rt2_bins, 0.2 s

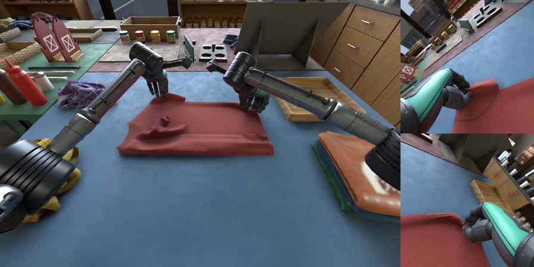R 680 -164 16, 6 -6 -100, 72 -69 8, 0, tips 16 44 122, 21 58 125, 4 56 124, -12 54 122, -27 56 109. L 754 133 23, 7 0 -100, -99 -14 -7, 0, tips 16 -44 121, 21 -59 125, 4 -57 124, -13 -55 121, -28 -57 109. Base. Head 0 30. Camera 205 0 378, 70 0 -71, 0 -100 0

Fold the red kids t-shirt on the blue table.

0 127 128 132 126 127 146 255 128 129 128 128 127 128 128 127 128 128 127 128 128 127 128 124 128 140 130 124 125 255 128 127 127 128 128 128 128 128 128 128 128 128 128 128 128 128 128 128 128 128
